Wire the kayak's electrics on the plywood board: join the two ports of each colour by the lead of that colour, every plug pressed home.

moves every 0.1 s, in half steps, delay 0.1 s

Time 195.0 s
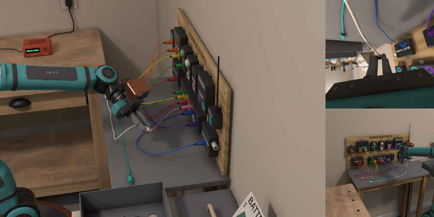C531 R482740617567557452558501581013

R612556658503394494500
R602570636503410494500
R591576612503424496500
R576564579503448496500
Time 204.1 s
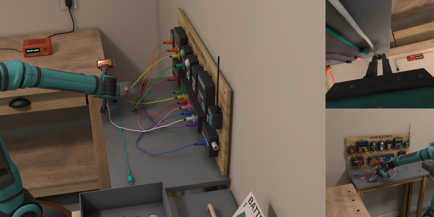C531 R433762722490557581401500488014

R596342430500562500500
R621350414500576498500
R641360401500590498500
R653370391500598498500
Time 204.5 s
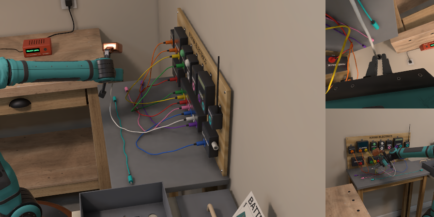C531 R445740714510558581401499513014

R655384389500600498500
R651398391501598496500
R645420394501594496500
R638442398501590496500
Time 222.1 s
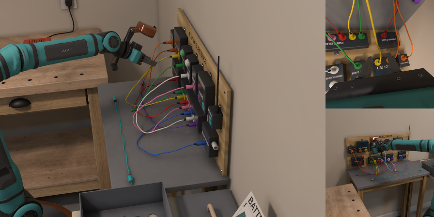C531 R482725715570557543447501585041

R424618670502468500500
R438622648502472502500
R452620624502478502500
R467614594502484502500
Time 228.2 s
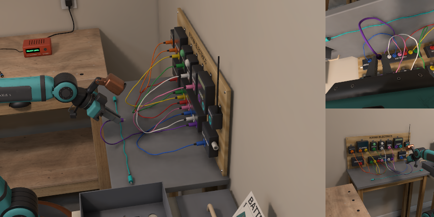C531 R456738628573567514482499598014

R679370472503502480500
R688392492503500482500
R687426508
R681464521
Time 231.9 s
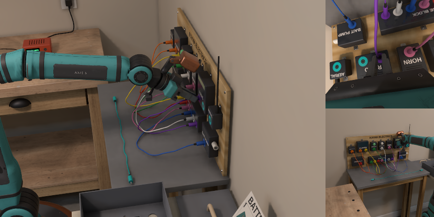C531 R523721631580558514483500599014

hold
hold
hold
hold
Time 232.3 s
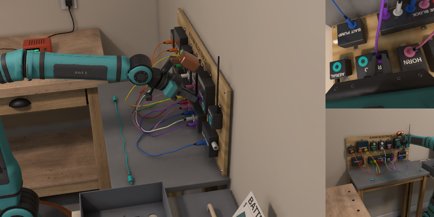C531 R523721631580558514483500599014

hold
R496498499500500500510
R496498499500500500508
hold
hold
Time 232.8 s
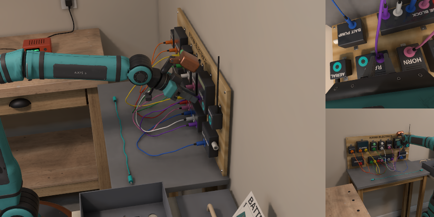C531 R523721631580558514483500599024

R496496499
R488490498
R479482495500502500500
R459470487500506500500
R439464478500516500500
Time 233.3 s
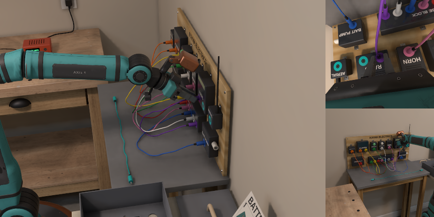C531 R522720631580558514483500599022

R419460463500530500500
R405464448500546500500
R403474436498560500500
R406484428498570500500
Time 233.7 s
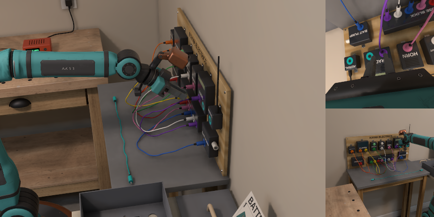C531 R512715627581558505494500600022

R404500418498582500500
R397516409498594498500
R389538399498604498500
R381562396496610497500
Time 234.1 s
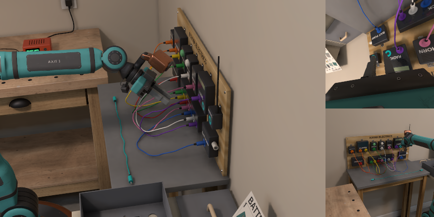C531 R498715616577559475531500595022

R379586396496610497500
R381606398496608499500
R388622405496600499500
R397634413498592502500
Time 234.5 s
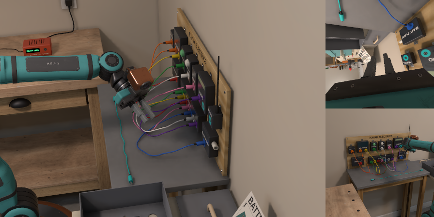C531 R481726601554558439576499565022

R411638423498578502500
R429638436498562502500
R449624451498544502500
R469604467
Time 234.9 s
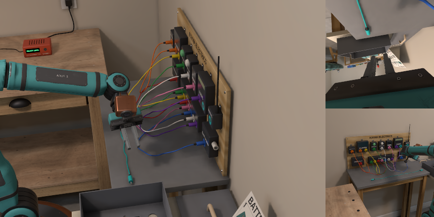C531 R468746588524557422596499529022

R483580479500514502500
R492560489
R497542493
R498530498
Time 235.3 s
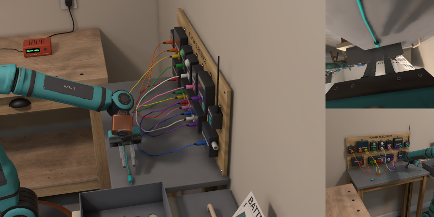C531 R464760584515557419598499518022

hold
R498508500
hold
hold
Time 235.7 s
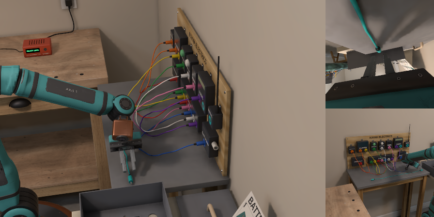C531 R464764584514557419599500517022

hold
R499504494
R500510490
R501520484
R501528482
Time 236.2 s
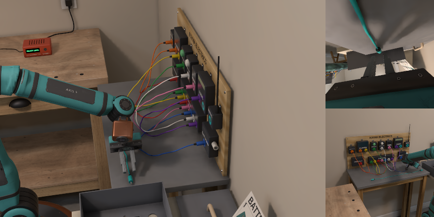C531 R464764583514557419599500517022

R500528486
R499526492
hold
hold
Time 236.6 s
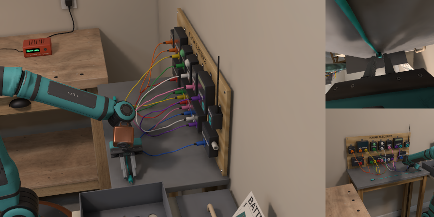C531 R465769581514557419599500517022

hold
R498500500500500500478
hold
hold
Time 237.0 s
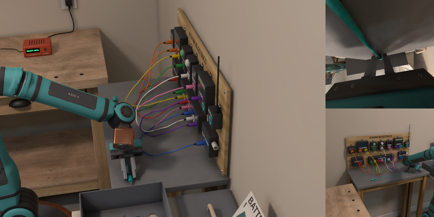C531 R465770581514557419599500517014

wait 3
R498484500
R500466500
R506428503502494500500
R513392510500486500500
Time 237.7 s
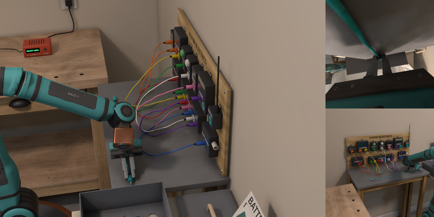C531 R465769581514557419599500517013

R529360521500470500500
R545344534500454500500
R566342545500436500500
R582350556500422498500
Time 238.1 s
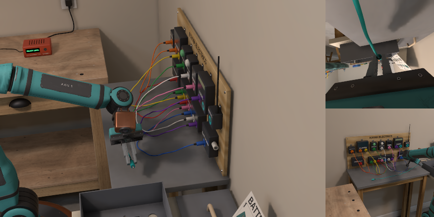C531 R468751583522558421596501528013

R597358566500408498500
R605368576500400498500
R607382578500396498500
R607398580501396496500
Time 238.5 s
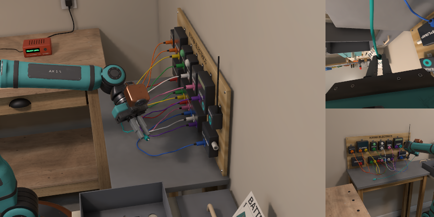C531 R481731592551559437577501564013

R599422575501402496500
R592444569501408496500
R583466562501418496500
R578486557501424496500
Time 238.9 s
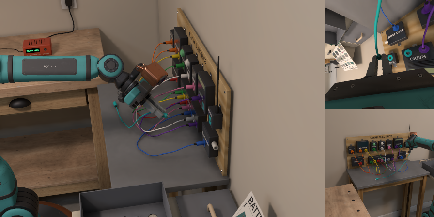C531 R496718603575559470536501593013

R575502552503430496500
R571514548503438496500
R570522542503448496500
R562522532501462496500
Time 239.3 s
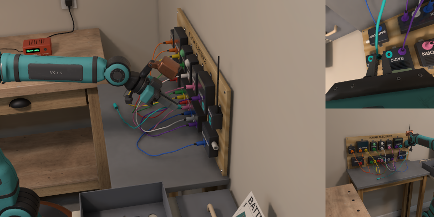C531 R507717612581559500500501600013

R553520523
R542512513500488498500
R533508507
R525504506
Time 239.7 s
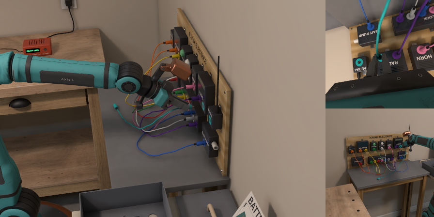C531 R516720616581558513484501599013

R519500505
hold
hold
hold
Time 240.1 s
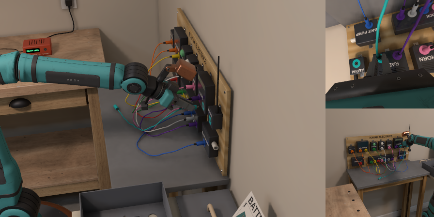C531 R520721616581558514483500599013

hold
R504496499
R510496500
R516496501
R518498503
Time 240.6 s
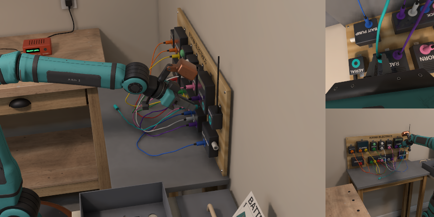C531 R521721616581558514483500599013

R519498505
R521500505502500498500
R522500503
R520500503501500496500
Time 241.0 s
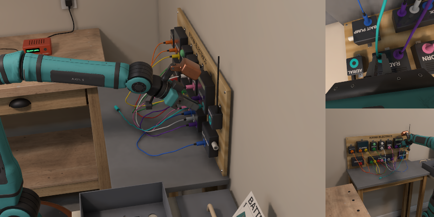C531 R524721617580558514483500599013

R522500503501500496500
R522502503
hold
R514500502
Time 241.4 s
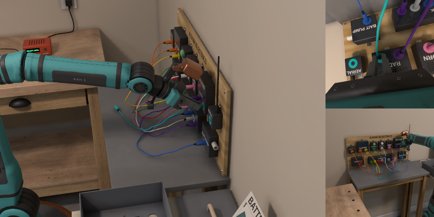C531 R525721617581557514483500598013

R504498501500500498500
R498496500500500500500
R496496499
hold
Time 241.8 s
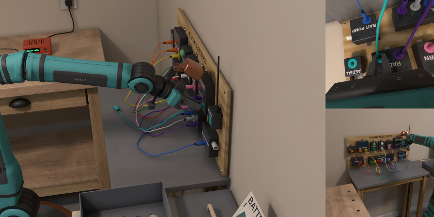C531 R526721617581557514483500598013

hold
hold
R498496500500500500510
R498496500500500500509
hold
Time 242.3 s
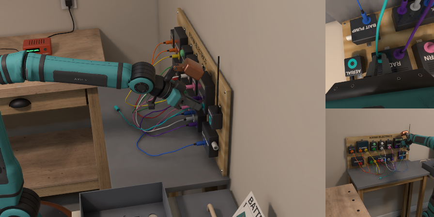C531 R526721617581557514483500598019

hold
R496496499
R488490498
R474482498
R451470502500496500500
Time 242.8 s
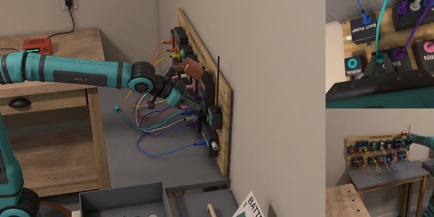C531 R525721617581558514483500598022

R425460512500490500509
R400460533500480500500
R380464554500470500500
R368476580500458500500
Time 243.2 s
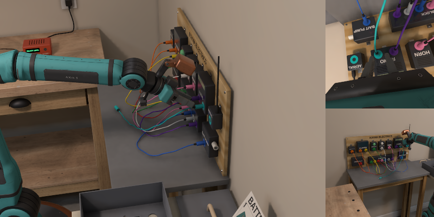C531 R517716618580557517479500598031

R362486603500448500500
R354498625500438500500
R348508642500430500500
R344524653500424500500
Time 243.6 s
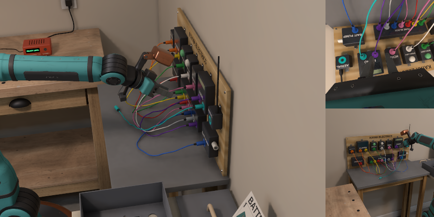C531 R497714631574558534458500591031

R345542661502420500500
R350566666502418500500
R356584665502418500500
R367600661502420502500
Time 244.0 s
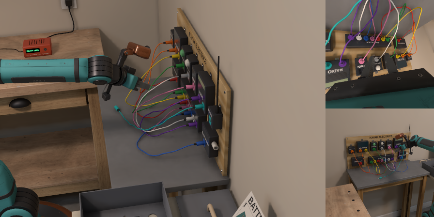C531 R475719654556558559427501568031

R376608654502424502500
R390614644502430502500
R404618632502438502500
R421620613502448502500
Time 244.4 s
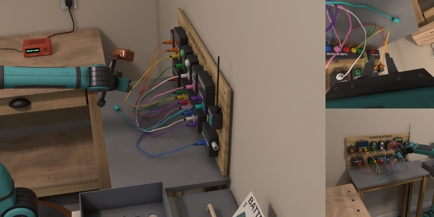C531 R457734677530558576407501536031

R438620593502458502500
R457608568502470500500
R472596548
R485576528
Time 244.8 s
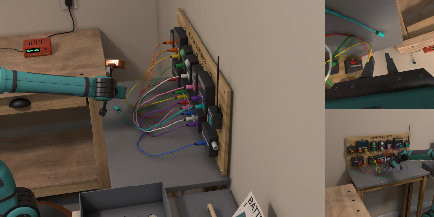C531 R447751692511557581401500513031

R494558515
R497542508
R497528504
hold
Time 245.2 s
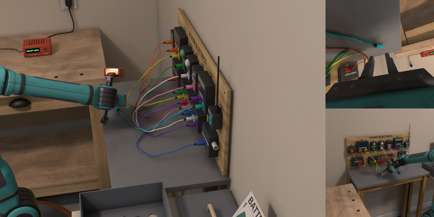C531 R445761696508557582400500509031

R498508500
hold
hold
hold
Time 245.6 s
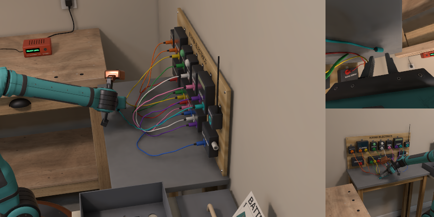C531 R445764696508557582400500509031

R499504506
R500510510
R501520516
R501528516
R500528514
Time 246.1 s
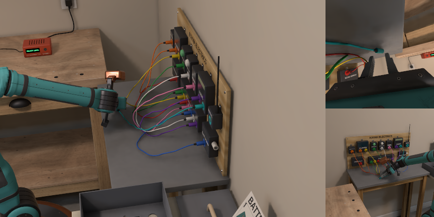C531 R445765697508557582400500509031

R499526508
hold
hold
hold
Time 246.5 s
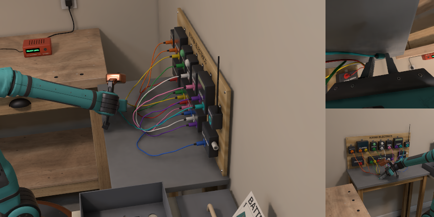C531 R445769699508557582400500509031

R498500500500500500469
hold
hold
hold
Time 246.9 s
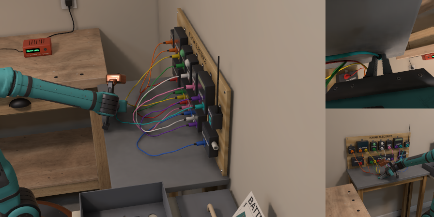C531 R445770699508557582400500509014

hold
hold
hold
R498484500
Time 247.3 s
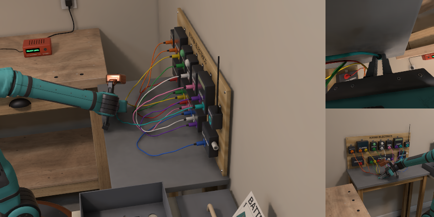C531 R445770699508557582400500509014

R498466498
R502430490500502500500
R505400479500506500500
R515376458500514500500
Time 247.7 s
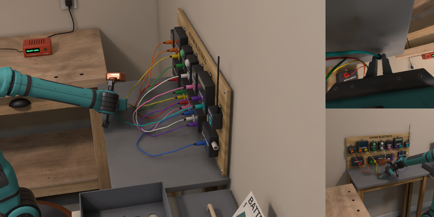C531 R446766699508557582400500509014

R525366435500522500500
R539368411500530500500
R552374389500538500500
R564380368500546500500
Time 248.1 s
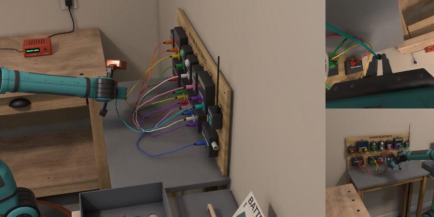C531 R449748691514557581402500518014

R576382352498552500500
R587384338498558498500
R597388327498562498500
R606396318498564498500
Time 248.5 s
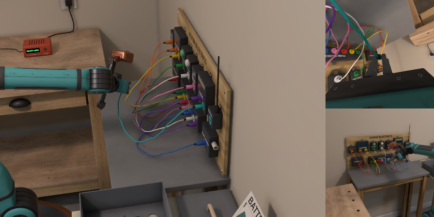C531 R459731671533557575409499540014

R615406314498566498500
R623422311498568500500
R629438312500568500500
R633460315500568500500
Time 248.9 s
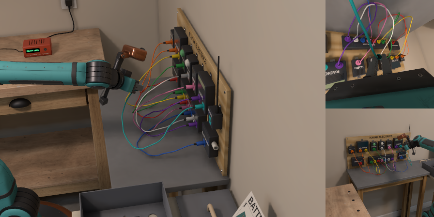C531 R475716645555557561426499567014

R632478321498564498500
R628494332498562498500
R620508343498556498500
R612520360498552498500
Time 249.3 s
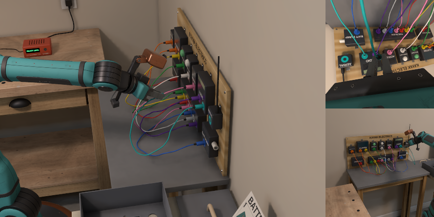C531 R495712619571558540451499587014

R601530376498546498500
R591538401498538500500
R581542424498530500500
R568538452498520500500
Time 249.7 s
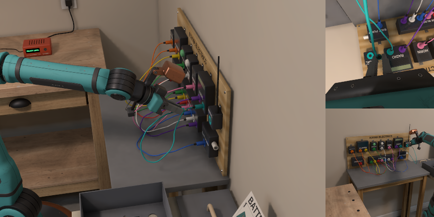C531 R511715599579557522474499597014

R557532475
R544520491
R536510500
R528502502
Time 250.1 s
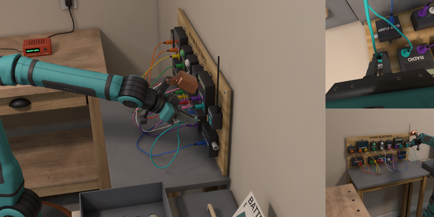C531 R520720593580558515482500598014

R522500503
hold
hold
hold
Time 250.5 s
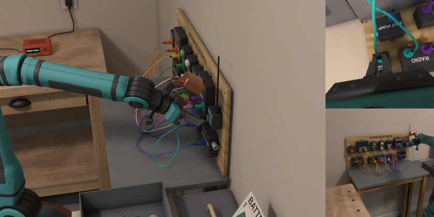C531 R524721594580558514482500598014

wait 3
R498498502
hold
hold
R504498503
R510498504
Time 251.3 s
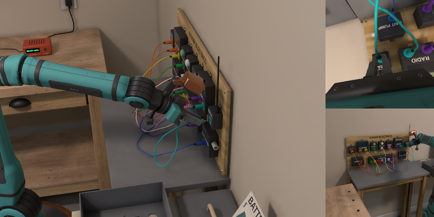C531 R525721594581558514482500598014

R515498505
R517498505
R520498503500500498500
R522498503
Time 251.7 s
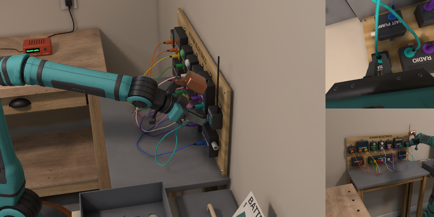C531 R527721594581558514482500598014

R522498503
R519498505501500496500
R519502505
R517502505
